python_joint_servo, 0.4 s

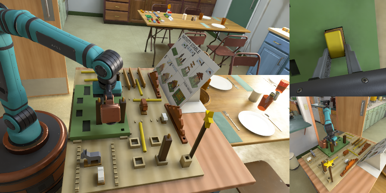R joints 21 1 97 10 89 53, 616 -173 986, -5 20 -98, 96 27 1, 27. Base. Camera 735 -804 1530, 5 80 -60, 99 4 14
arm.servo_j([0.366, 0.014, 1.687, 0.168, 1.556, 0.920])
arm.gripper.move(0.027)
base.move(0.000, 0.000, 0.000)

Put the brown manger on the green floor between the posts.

arm.servo_j([0.366, 0.014, 1.690, 0.170, 1.553, 0.928])
arm.gripper.move(0.044)
